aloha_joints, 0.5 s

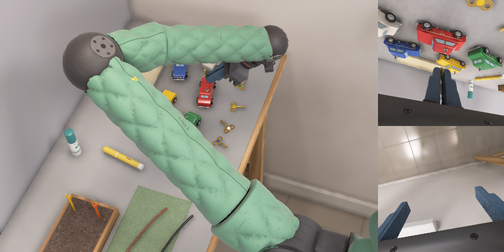R joints 89 17 -63 107 97 -115 91, 636 83 1050, 0 0 -100, 0 100 0, 110. L joints -24 122 12 125 80 -101 149, 557 588 915, -17 71 -69, -97 -24 -1, 5. Torso joints 489. Camera -411 193 2146, 52 26 -81, 36 -93 -7
[-0.416, 2.122, 0.203, 2.178, 1.403, -1.766, 2.598, 0.04, 1.552, 0.300, -1.107, 1.864, 1.686, -2.013, 1.584, 1.00, 0.489]

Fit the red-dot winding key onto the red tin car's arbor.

[-0.489, 2.186, 0.170, 2.196, 1.350, -1.774, 2.652, 0.00, 1.552, 0.300, -1.107, 1.865, 1.686, -2.013, 1.586, 1.00, 0.489]
